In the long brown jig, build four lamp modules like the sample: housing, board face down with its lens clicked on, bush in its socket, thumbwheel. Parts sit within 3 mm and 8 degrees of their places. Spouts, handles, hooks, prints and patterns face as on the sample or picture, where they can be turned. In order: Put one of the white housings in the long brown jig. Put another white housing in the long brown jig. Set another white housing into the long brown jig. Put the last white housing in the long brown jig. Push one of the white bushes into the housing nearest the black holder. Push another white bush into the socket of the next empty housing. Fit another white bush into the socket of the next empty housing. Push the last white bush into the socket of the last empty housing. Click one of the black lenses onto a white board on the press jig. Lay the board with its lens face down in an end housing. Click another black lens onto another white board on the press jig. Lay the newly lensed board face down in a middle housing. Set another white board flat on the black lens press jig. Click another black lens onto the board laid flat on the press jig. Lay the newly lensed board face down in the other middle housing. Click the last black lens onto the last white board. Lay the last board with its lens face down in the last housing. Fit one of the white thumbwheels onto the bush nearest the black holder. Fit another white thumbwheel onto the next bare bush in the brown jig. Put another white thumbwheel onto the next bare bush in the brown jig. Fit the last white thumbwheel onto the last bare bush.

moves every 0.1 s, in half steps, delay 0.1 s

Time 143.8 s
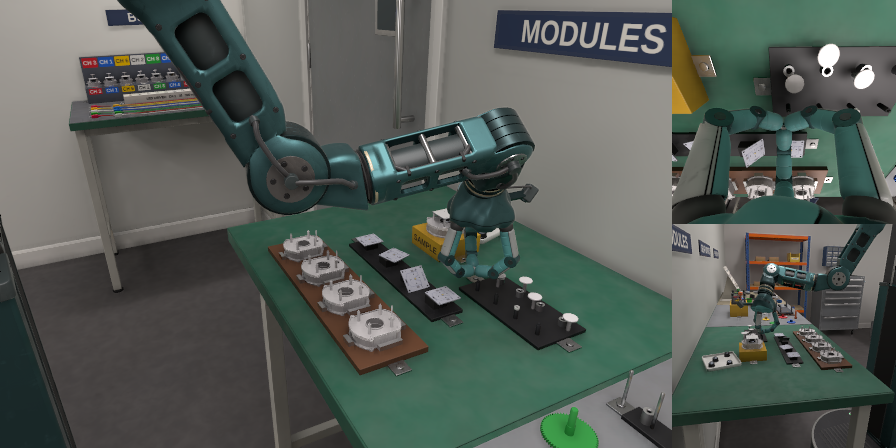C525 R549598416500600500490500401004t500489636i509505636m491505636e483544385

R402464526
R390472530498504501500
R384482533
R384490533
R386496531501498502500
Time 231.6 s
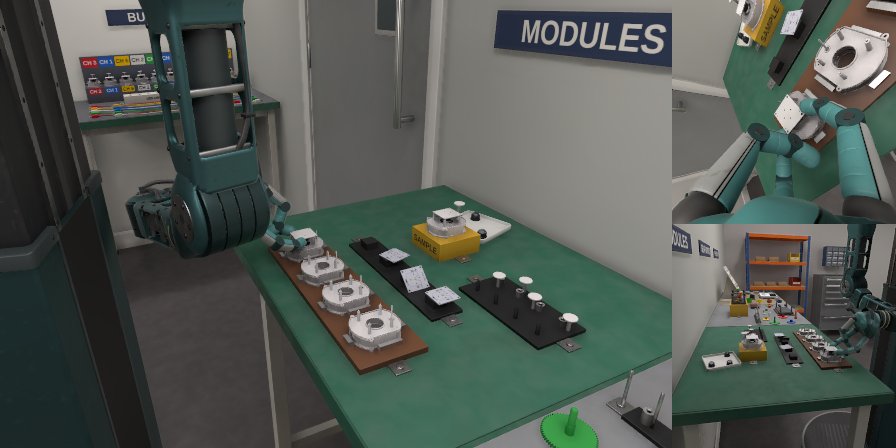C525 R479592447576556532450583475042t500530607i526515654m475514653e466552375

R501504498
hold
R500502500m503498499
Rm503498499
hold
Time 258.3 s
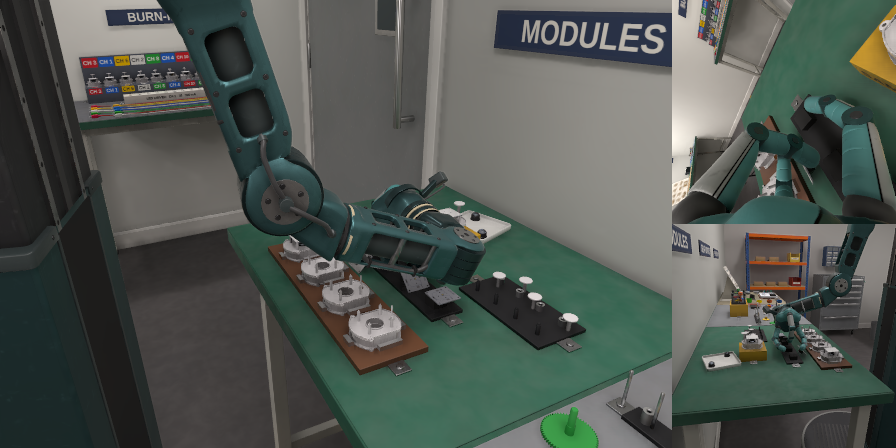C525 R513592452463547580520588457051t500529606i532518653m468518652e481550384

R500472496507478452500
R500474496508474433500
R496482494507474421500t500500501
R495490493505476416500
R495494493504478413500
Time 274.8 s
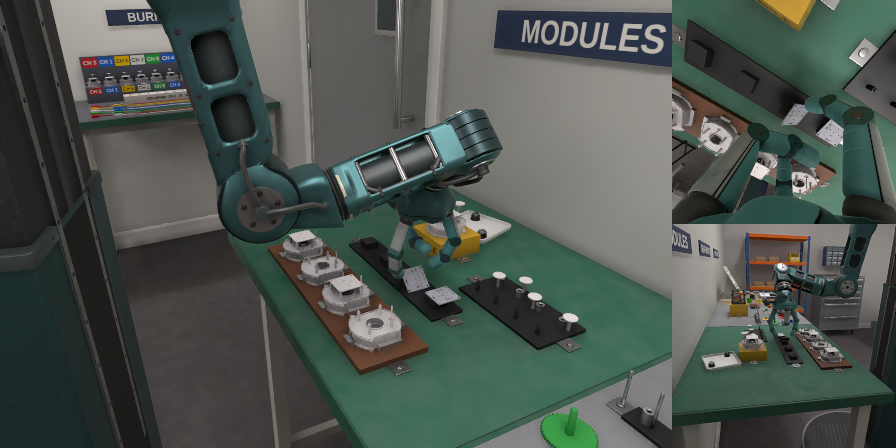C525 R526595423492598516541518411052t500530607i532518652m468518653e475551382

hold
hold
hold
hold
R500504500t500500499
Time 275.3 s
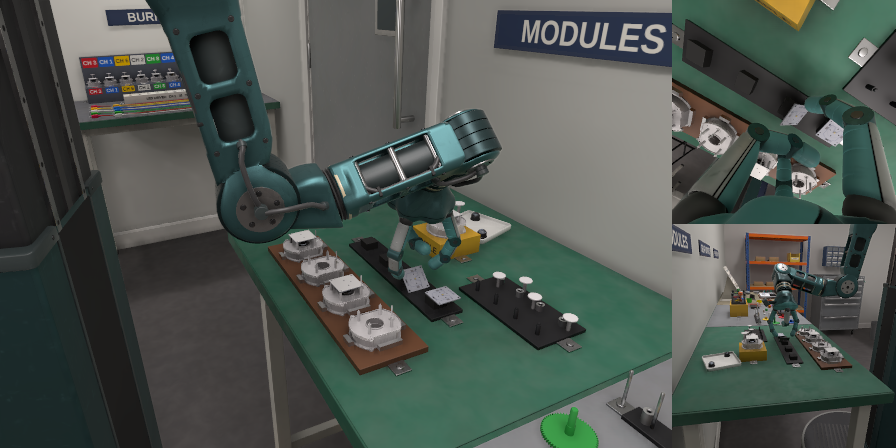C525 R526595423492598516541517411052t500530607i532518652m468518653e475551382

R500512500
R500518500
R500520500
R500518500500502500500t500500501
R500512500t500500499
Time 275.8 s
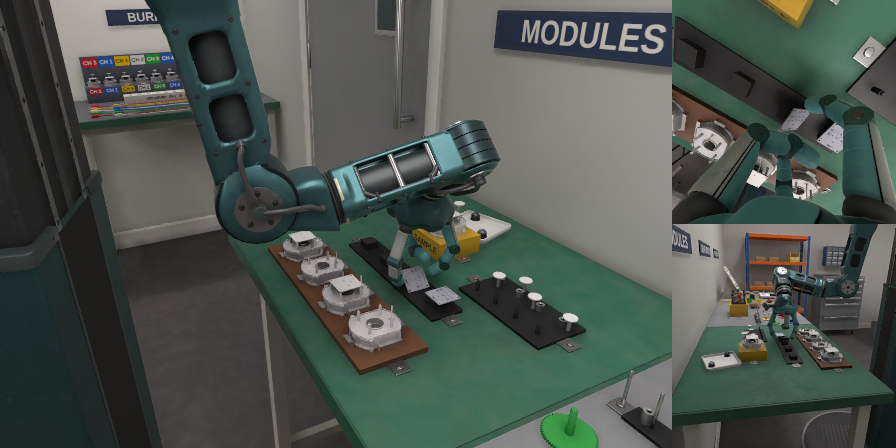C525 R526599423492598515541517411052t500530606i532518652m468518653e474551382

R500506500t500499500
Rt500500499
Rt500500501
hold
Ri498499501m502499501
hold
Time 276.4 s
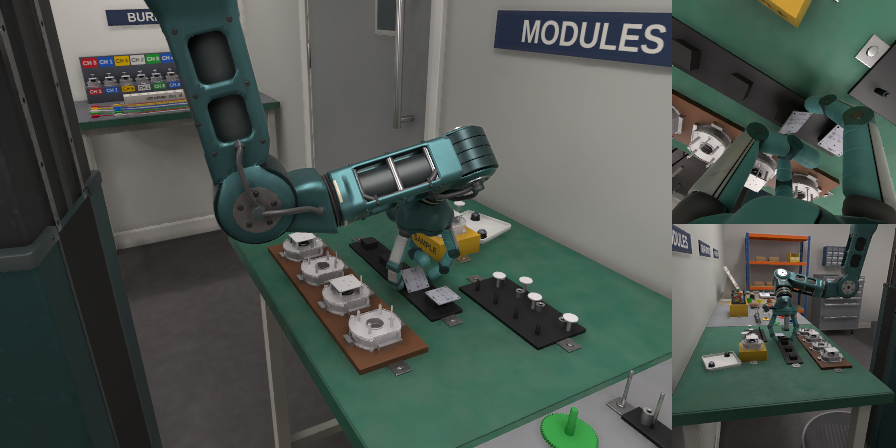C525 R526600423493599516541517410052t500530606i532518652m468518653e474551382

Rt500500499
Ri497499500m503498500
Ri497498500m503498500
Rt500500501m503498500
Ri497498500m503498500
Ri497498500m504498500
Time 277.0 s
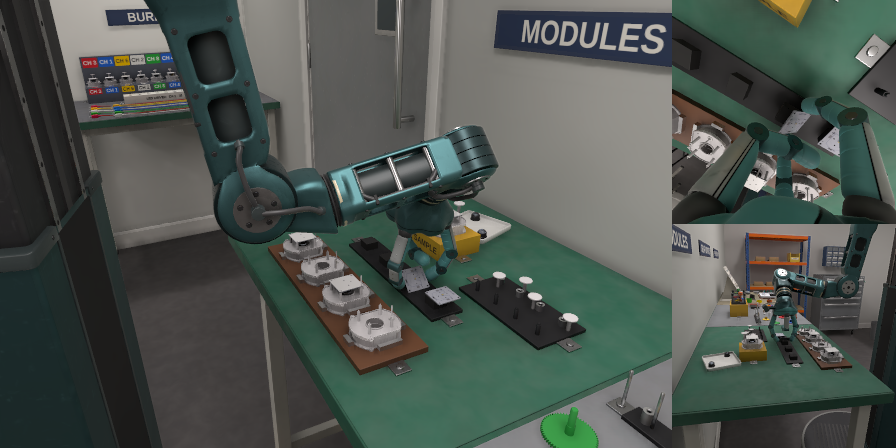C525 R526600423493599516541517410046t500530606i528516653m472516654e474551382

Ri497498499m504498499
Rt500500499i496498499m504498499
Rm504498499
Ri496498499
hold
Rt500500501
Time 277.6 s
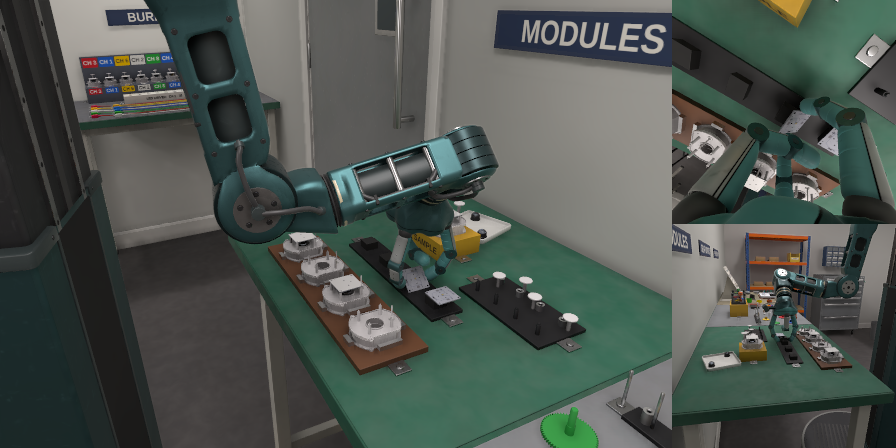C525 R526600423493599515541517410044t500530606i527515653m474515654e474551382

R501496498
R500492500
R499480502499500497500
R496470509495498497500
R484464532482498491500
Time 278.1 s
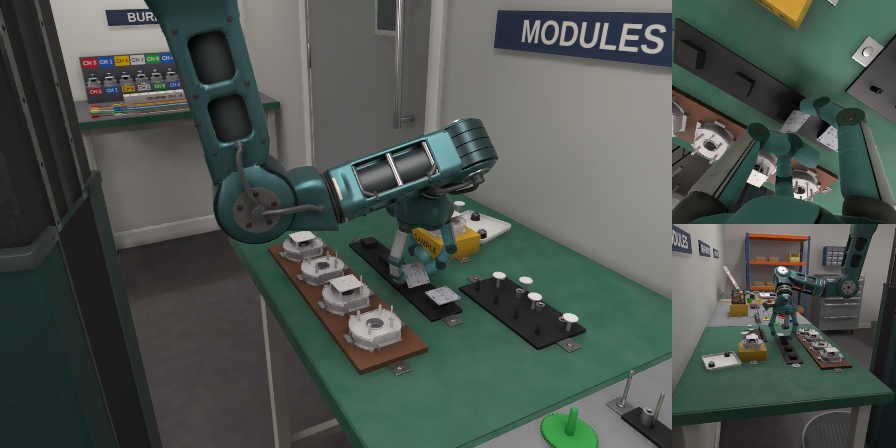C525 R526598423493599515541517410044t500530607i527515653m474515654e474551382

R473468560467498486500
R461482586456498481500
R454500600449498478500
R450516609444500473500
R450524609444500473500
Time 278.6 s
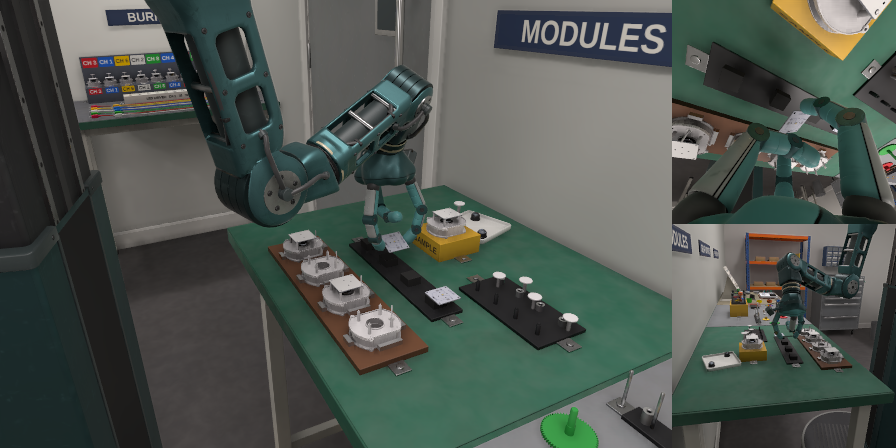C525 R518593441509597478542476412044t500530607i527515653m474515654e475550390

R457532590456500477500
R467538564468502483500
R482536533483502490500
R494528513
R500518500500500500500
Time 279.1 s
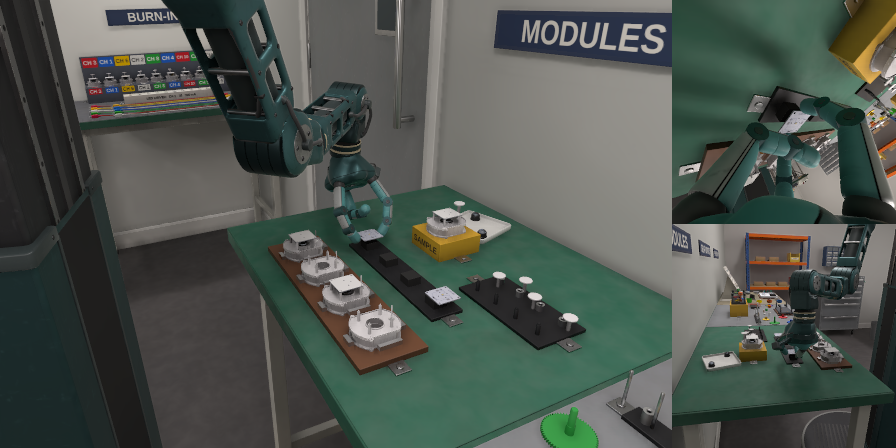C525 R510601458523582448534443425044t500530607i527515653m474515654e477544413

R501510498
R500504500
hold
hold
hold
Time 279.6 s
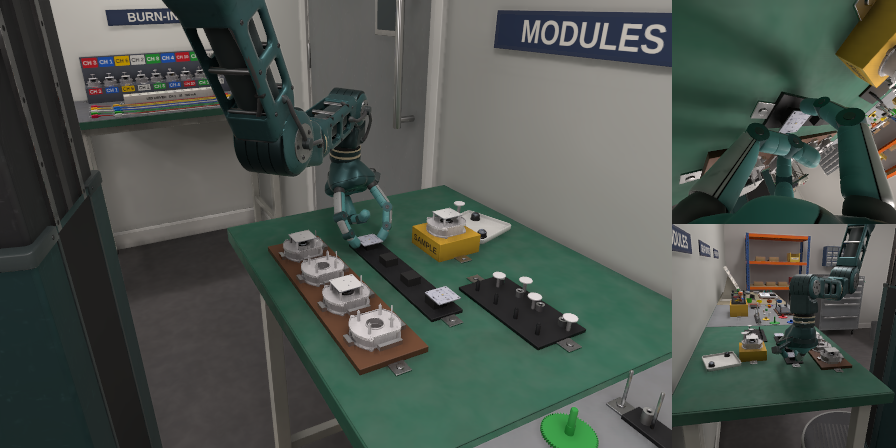C525 R510603458523583449534444425044t500530607i527515653m474515654e477544414

Ri503501500m498501500
hold
hold
Ri502501500m498501500
Rm498501499
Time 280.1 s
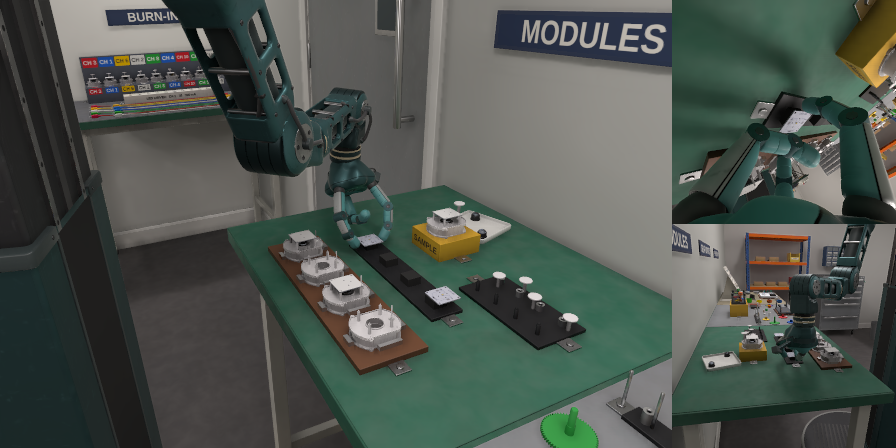C525 R510603458523583449534444425047t500530607i529517653m472516654e477544414

Rt500500499i502501499
Rt500499500m498501499
Rt500499500i502501499
Rt500500501m498501500
Rm498501500
Rt500500499
Rt500500499
R500498500
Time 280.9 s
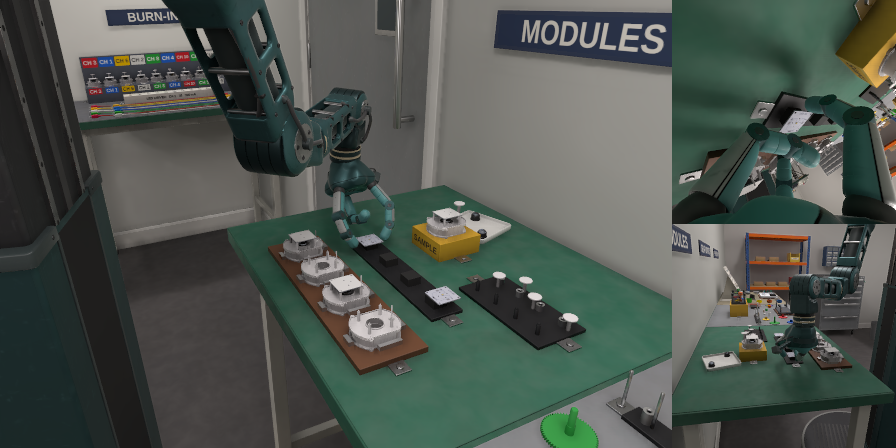C525 R510603458523583449534444425052t500529606i532518652m468518653e477544414

R500488500t500500501
R500478500
R498472499
R498474499
R500484500
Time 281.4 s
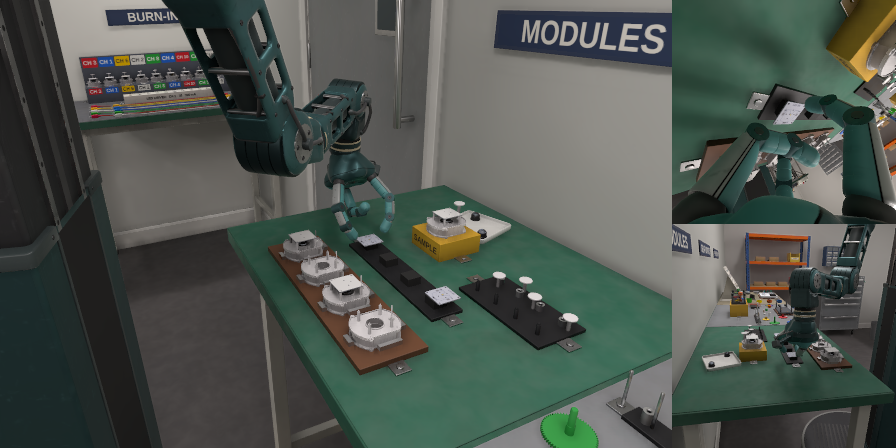C525 R510598458523583449534444425052t500529607i532518652m468518653e477544413

hold
hold
hold
R500480500t500488521i498499500m503498500
R500462500t500452546i493496500m508495500
R500470500i490494500m511494500
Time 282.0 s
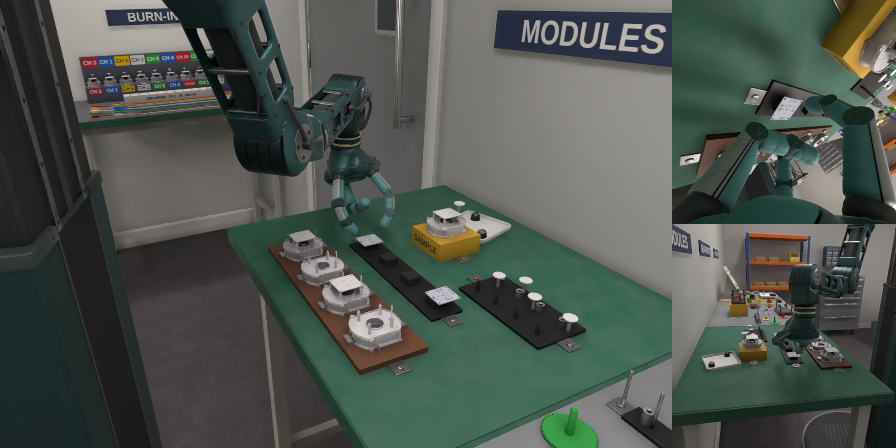C525 R510596458523583449534444425050t500527612i532518652m469518653e477544414

Ri490494500m511494499
Ri490494500m505497499
Ri496497500m505497500
Rt500499500i496498500m504498500 B499500500
B491500500
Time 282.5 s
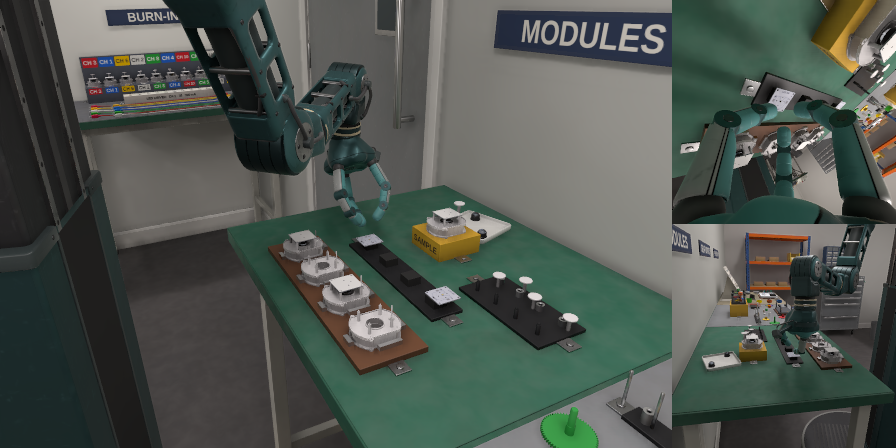C525 R510592458523583449534444425025t500482653i519511653m480511652e477543414

Ri498499500 B479500499
B472500495
B476501490
hold
hold
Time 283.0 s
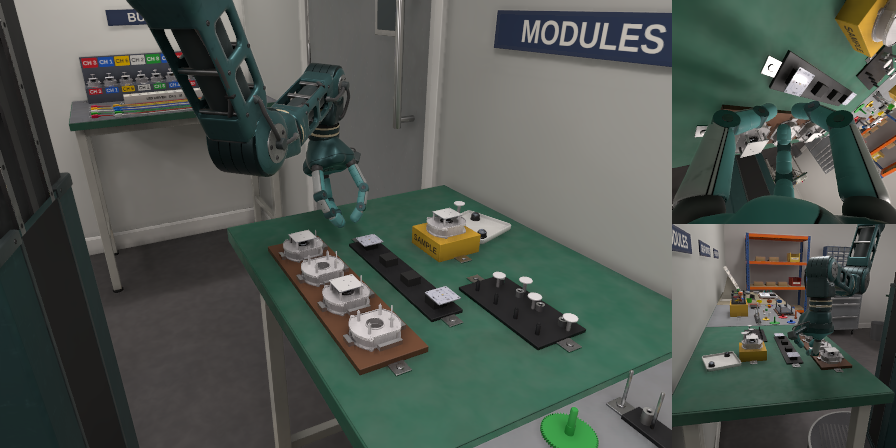C525 R499592457524583449535444425021t500481653i517510652m484510652e468543413

hold
hold
hold
hold
hold
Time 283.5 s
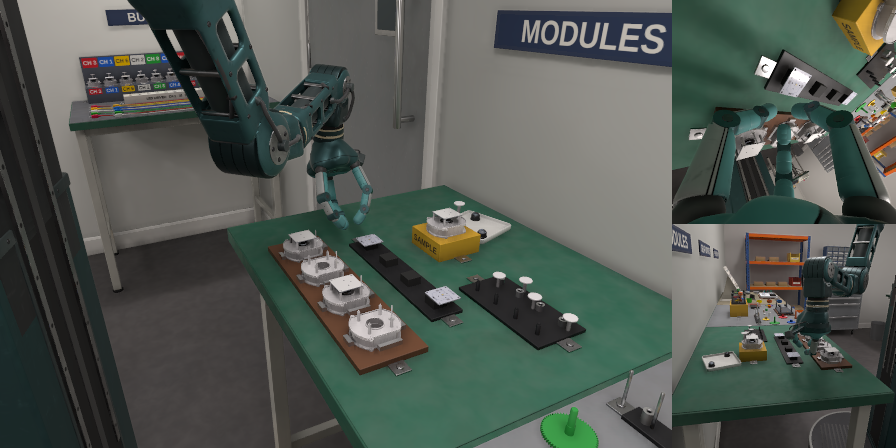C525 R501592456522583448534444425021t500481653i517510652m484509652e468543412

hold
hold
hold
R515492501506508496500 B500500500
R532482502512518493500
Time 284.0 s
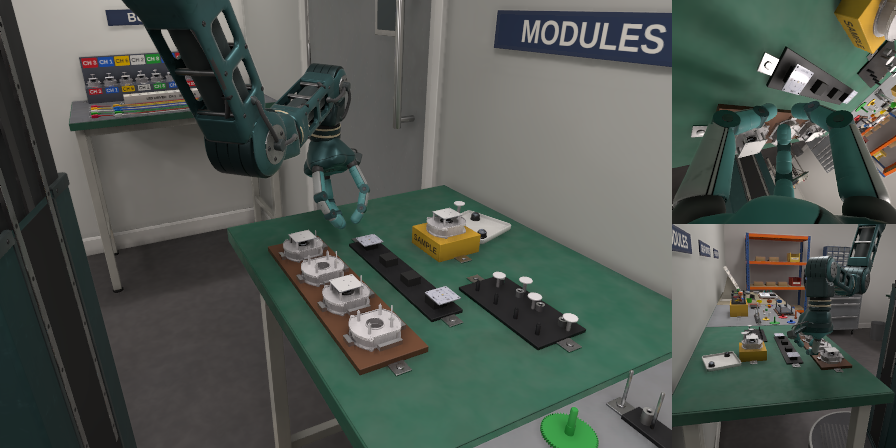C525 R501592456523583449534444425021t500481653i517510652m484509652e468543412

R562470505522532491500
R591460508532544489500
R611456509537554487500
R617456510538558489500
R617460509537558491500
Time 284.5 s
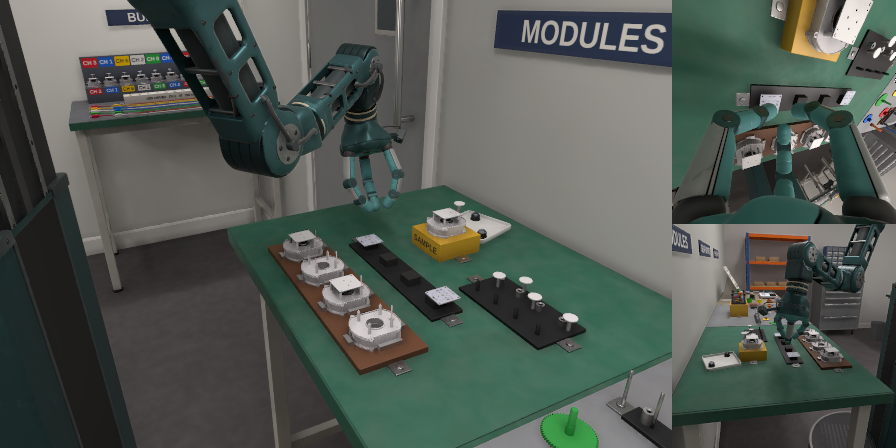C525 R519584458516591462503461408021t500481653i517510652m484509652e475542411

R617466509536558495500
R619476510534558498500
R619490510532556502500
R608518510528550502500
R593546509523540502500
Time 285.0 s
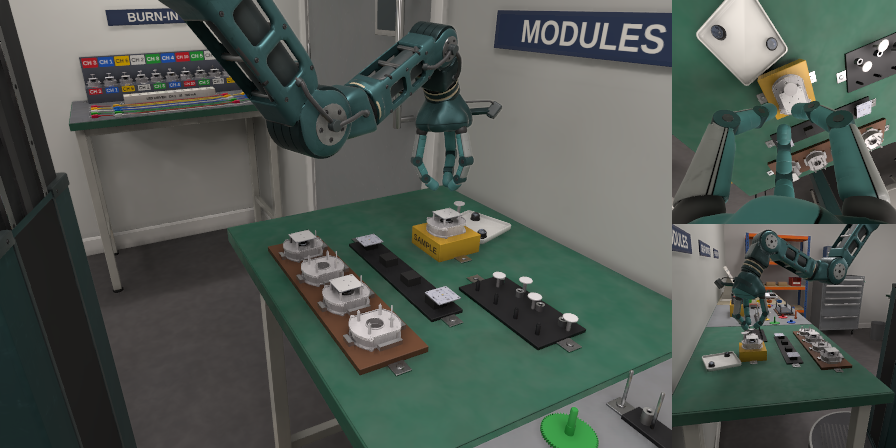C525 R547577461505599485456489411021t500481653i517510652m484509652e491535411

R568570506516528503500
R547580505510518503500
R522566504504508500500
R510542503
R502520501501500498500
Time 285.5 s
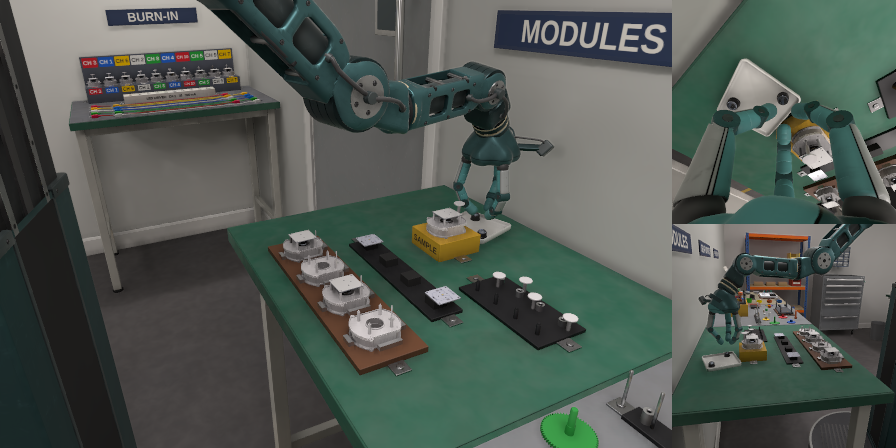C525 R567592463499600500432499427021t500481653i517510652m484509652e502528412

hold
hold
R497502501
hold
hold
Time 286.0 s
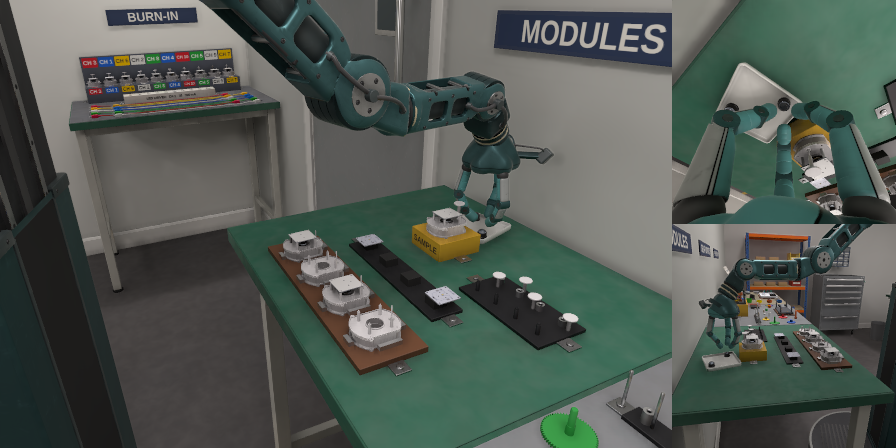C525 R567595463500600500432500427021t500481653i517510652m484509652e502527412

hold
R500502500t500503500i498499500m502499500
R501506498t500503499i497498499m502499499
R501512498t500506498i493496497m506496497
R500516500t500501500i499500500m501500500
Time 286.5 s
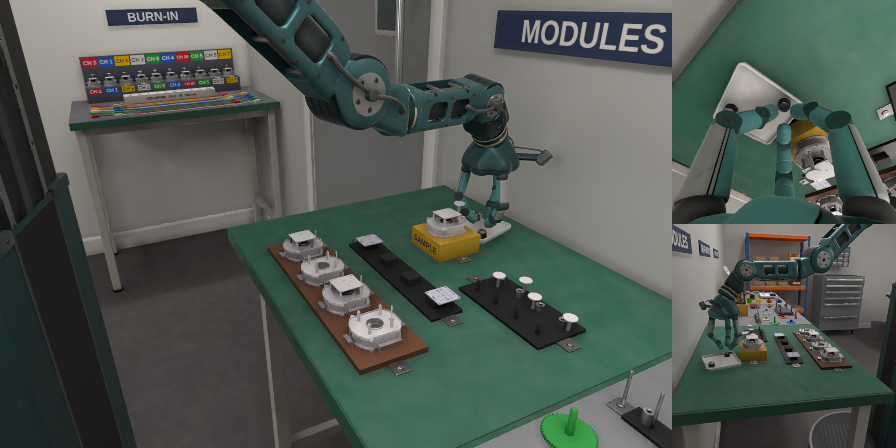C525 R567596463500600500432500427017t500484652i515508652m485509652e502527413

R500514500t500502499i497499499m503499499
R500514500498500499500t500499501i501501502m498501502
R500512500t500501500i499500500m501500500
R500510500t500504499i495497498m504498498
R500508500t500500501i499500500m500500501
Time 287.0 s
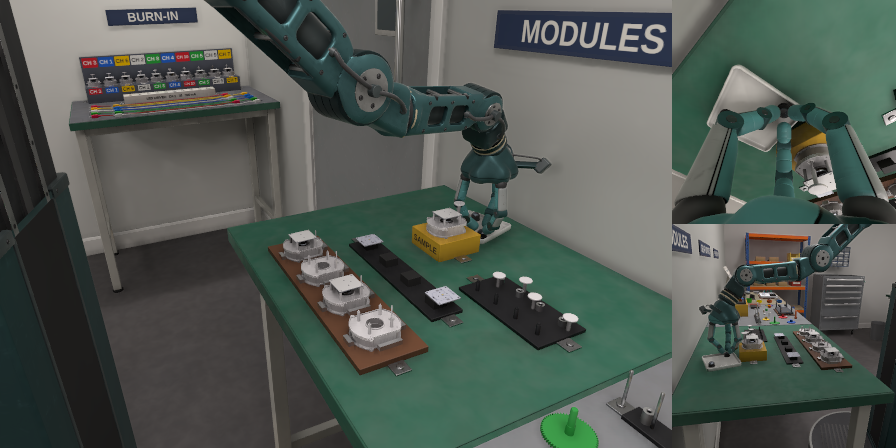C525 R567600463500600499432500427012t500486652i512507652m487508652e503526413

R500504500t500498501i502501501
Rm498501502
Ri502501501
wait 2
R499500502
R498500504
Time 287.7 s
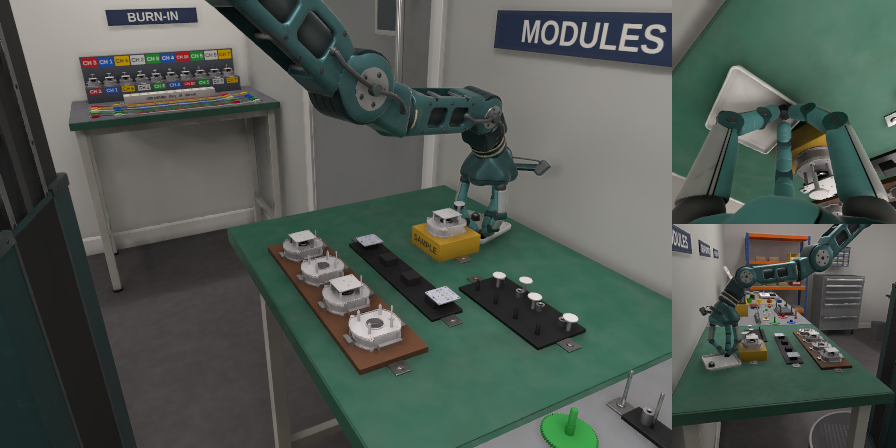C525 R567600463500600499432500427014t500485653i513508652m487508653e503526414

R497500507
R495500511
R494500513
R494500513
R495500511
